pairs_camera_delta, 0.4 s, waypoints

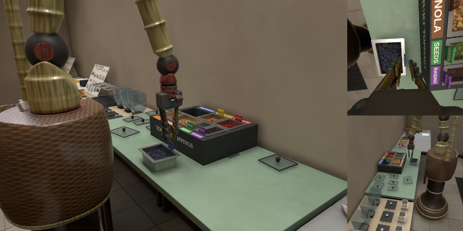R -11 80 1049, 4 96 29, 87 -17 45, 23. Base. Camera 491, -3 -96 -29

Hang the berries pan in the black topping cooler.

position x=-1 y=+31 z=+10 rotation rx=+0.0 ry=+0.0 rz=+0.1 | base forward=+0 left=+0 turn_left=+0.0
